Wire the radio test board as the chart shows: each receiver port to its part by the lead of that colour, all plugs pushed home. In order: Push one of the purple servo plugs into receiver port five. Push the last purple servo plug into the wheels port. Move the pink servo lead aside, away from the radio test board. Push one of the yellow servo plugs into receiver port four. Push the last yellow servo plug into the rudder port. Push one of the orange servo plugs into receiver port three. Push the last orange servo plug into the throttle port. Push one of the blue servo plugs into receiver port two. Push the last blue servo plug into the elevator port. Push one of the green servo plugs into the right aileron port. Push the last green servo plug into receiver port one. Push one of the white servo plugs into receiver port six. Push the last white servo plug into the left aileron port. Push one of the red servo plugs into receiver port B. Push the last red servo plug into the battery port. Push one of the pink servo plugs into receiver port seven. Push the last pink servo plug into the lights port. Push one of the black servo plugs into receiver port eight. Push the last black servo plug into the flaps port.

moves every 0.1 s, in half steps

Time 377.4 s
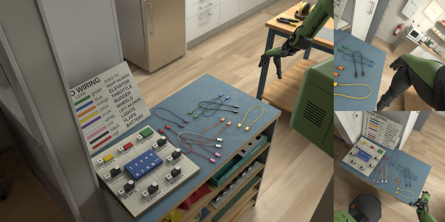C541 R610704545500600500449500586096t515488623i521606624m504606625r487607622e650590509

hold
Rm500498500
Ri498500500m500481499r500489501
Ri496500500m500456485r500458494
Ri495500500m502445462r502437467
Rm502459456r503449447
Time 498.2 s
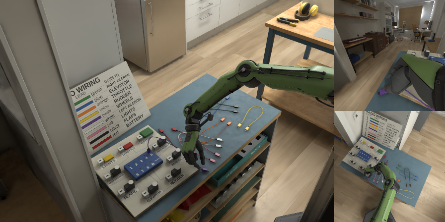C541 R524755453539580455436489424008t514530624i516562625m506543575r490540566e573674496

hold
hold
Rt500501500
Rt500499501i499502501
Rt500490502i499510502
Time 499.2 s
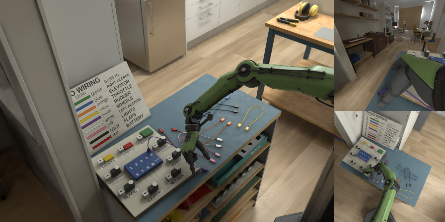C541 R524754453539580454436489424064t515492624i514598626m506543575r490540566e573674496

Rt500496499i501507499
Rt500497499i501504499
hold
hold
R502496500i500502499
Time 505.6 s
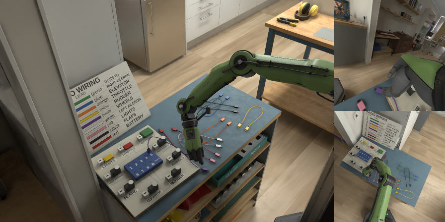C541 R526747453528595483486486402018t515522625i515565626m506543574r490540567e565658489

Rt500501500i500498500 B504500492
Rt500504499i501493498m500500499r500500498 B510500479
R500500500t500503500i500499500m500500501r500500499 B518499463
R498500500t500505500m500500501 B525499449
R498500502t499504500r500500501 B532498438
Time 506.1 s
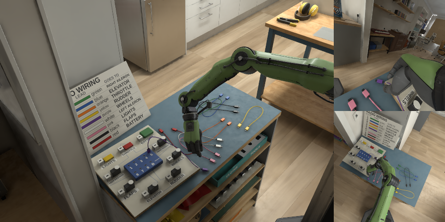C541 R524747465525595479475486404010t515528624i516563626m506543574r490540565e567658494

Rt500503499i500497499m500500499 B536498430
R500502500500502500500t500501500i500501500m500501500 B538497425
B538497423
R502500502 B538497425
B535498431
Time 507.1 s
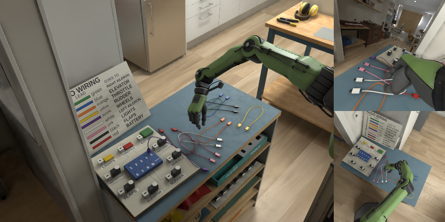C541 R529747504515594471438486422010t515530624i516564626m506544574r490540566e581658514

R499498496
hold
hold
hold
R495486473497494494500
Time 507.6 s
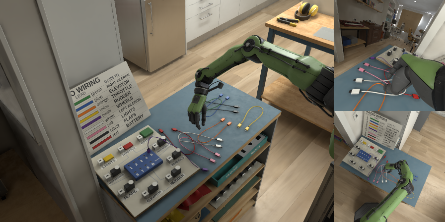C541 R529747503515594471439486422010t515530624i516564626m506544574r490540566e581658514

R489468445493486487500
R484454420494478481500
R482450408497474476500
R481446400501472475500
R481446400506472476500
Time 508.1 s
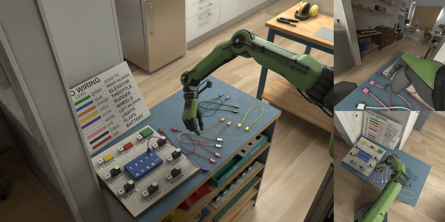C541 R525735481538589474454494411010t515530624i516564626m506544574r490540566e568648507

R483446399508472478500
R485446401510474480500
R486450407511478486500
R488454417510482490500
R491462434507490495500
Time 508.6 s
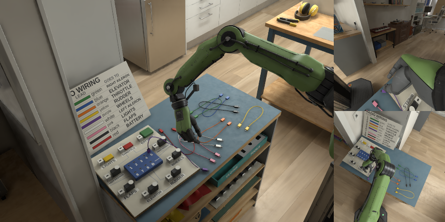C541 R522723460554584491472507404010t515530624i516564626m506544574r490540566e552634490

R495470454504496497500
R499484476
R500494492
hold
hold
hold
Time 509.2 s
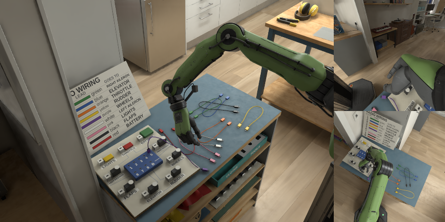C541 R521719454555583493474509404010t515530624i516564626m506544574r490540566e551630487

R500506500e500508500
R500518500e500520500
R500534500e500534498
R500546500e500542498
R500556500e498548498
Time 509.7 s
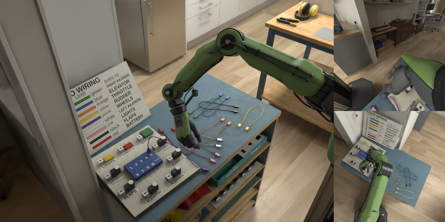C541 R521725454555583493474509404010t515530624i516564626m506544574r490540566e551636487

R500558498e498548498
R500554498e498548498
R498548498e500546498
R498548500e500546498
R498548498e500546498
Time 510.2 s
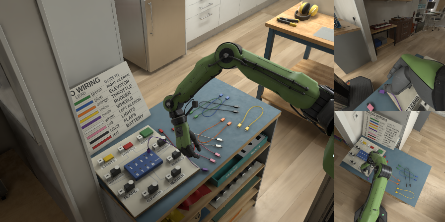C541 R522739454554584493474510404010t515530624i516564626m506544574r490540566e551649487

R500548498e500546500
R500548498e500546500
R498548500e500546500
R498548500e500546498
R498540500e500544500
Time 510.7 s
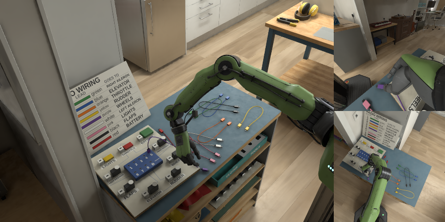C541 R522751454554584493474509404010t515530624i516564626m506544574r490540566e551661487

R500526498e500534500
hold
hold
R502500500
hold
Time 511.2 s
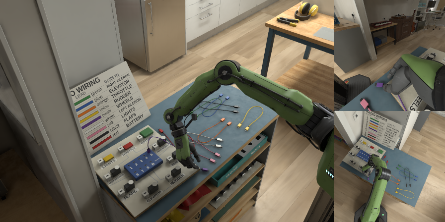C541 R521755454555583493474509404010t515530624i516564626m506544574r490540566e551665487

hold
R510508498498498498500
R520516496
R524522497498498498500
R520524498
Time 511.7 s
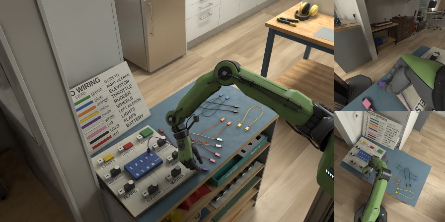C541 R524757454556583493475508403010t515530624i516564626m506544574r490540566e551667488

R514522497
R508520498502500502500
R504516499
R504512499503500504500
hold
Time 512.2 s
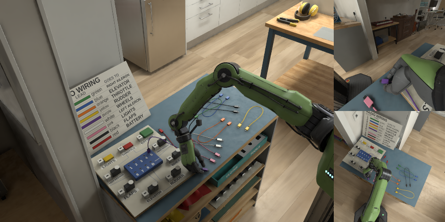C541 R527762453555583494475509404009t515530624i516564626m506544574r490540566e551668488

Ri499500500
R502504500
hold
Rt500504500i500496500
Rt500505500i500496500
Ri501495500
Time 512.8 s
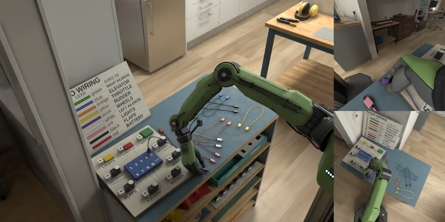C541 R527762453554584494475509404005t515532624i516561626m506544574r490540566e551668488

Rt500505500i501495500
Rt500502499i500497499
Rt501507497i501493497m500499498r500500498
R500502502t501512496i502488495m500500497r500500497
R500496502500500498500t501513496i502487496
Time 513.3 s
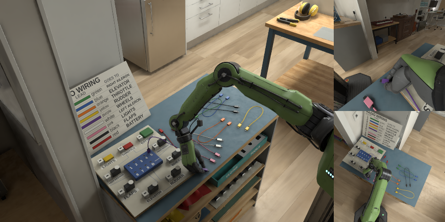C541 R527762453554584494475509404002t516534624i516559625m506544573r490540565e551668488

R500490500499500496500t501511497i501490497m500500497r500500497
R500482500497500496500t501508498i501492498m500500497r500500497
R498476500495498495500t500504499i500496499m500500497
R498470500495498495500m500500497r500500497
R498468500495496493500m500500497
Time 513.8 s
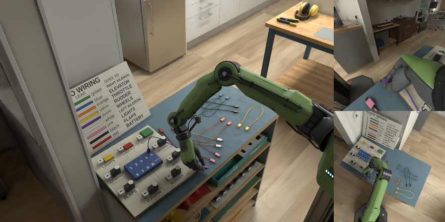C541 R527758453557582492476507403002t515534624i516559626m506544568r490540560e551667488

R500478500i501495498m500500497r500501498
hold
hold
hold
hold
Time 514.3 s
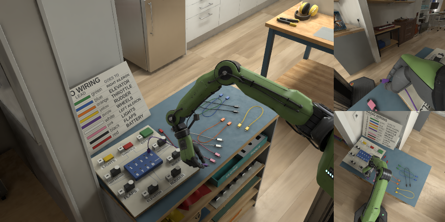C541 R527755453559580491478506403003t515534624i516559625m507544566r490541558e551667488

R500490500e500490502
R500474500e500474502
R500456500e500460502
R502448500e500452502
R502448500e500452502
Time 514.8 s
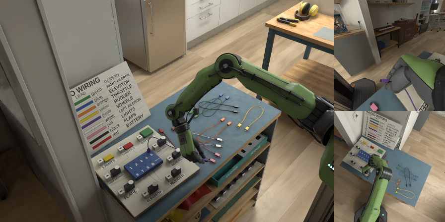C541 R526747453559580491478505403003t515534624i516559625m507544566r490541558e551659488

R502458500e500456502
R502474500e500470500
R502492500
hold
hold
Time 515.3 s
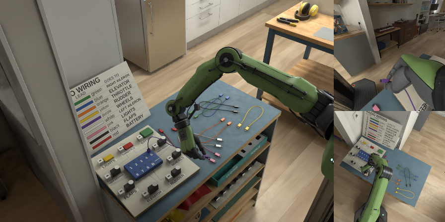C541 R527741453559580491478506403003t515534624i516559625m507544566r490541558e551653488

hold
hold
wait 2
R485472499503494495500t501509497i501492497r500501499
R471448497507490495500t501510497i501490497m500500498
R458446496502490508500t501511497m500501498r500501498
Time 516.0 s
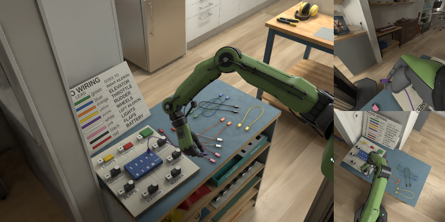C541 R524736454561579495481508402002t515535624i516559625m507544565r490542558e550651485

R459460498492496522500m500501498
R468476504483502530500i502490497
R479488506477506529500m500500499r500501499
R484496501477510529500
R482502493477510529500
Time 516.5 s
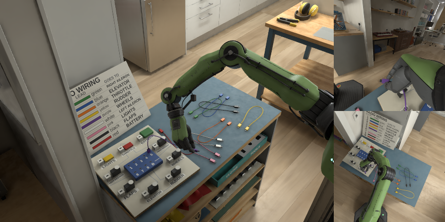C541 R516731453541590483479491403002t515535624i516559625m507545563r490543556e556650492

R481510485482512532500
R480514481484514532500
R479516478486514533500
R477522474490516533500t502513495i502487495
R472524471496518533500t502510496i501490496
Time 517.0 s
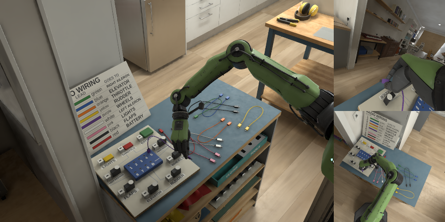C541 R510734449514594468474473407002t515535624i516558625m507545563r490543556e564657502

R472526469500520533500t500509497i501491497
R474526470503520534500t500510497i501491497
R502498500500500498500t499496502i499504502m499499512r500497510 B500500500
Rt499498502i499501502
Rt500500502i500500502m500499509
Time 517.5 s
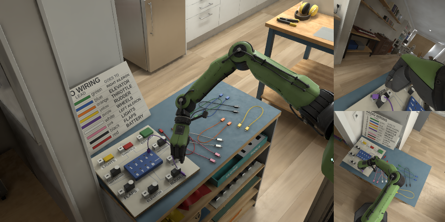C541 R505737445497595468470468410000t515540623i517554624m506544569r490541561e566659504

Ri500497501r500500503
Rt500504500i500496499
Rt501508498i502490497m500500499r500500499
Rt502517494i503483494m500500497r500500497
R500500500t501510497i501493498
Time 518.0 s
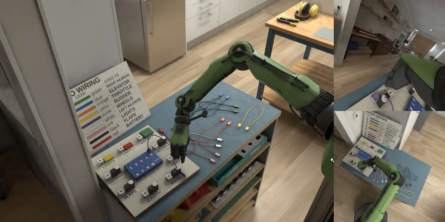C541 R506737445499594467470468410000t515540625i517550625m506543573r490540565e566659505

Rt501516494i502487495m500500497r500500497
Rt502521492i503482492m500500497r500500497
Rt503522491i504480491m500500497
Rt503518494i503484494m500500497r500501498
Rt503518493i503483493m500500497r500501498
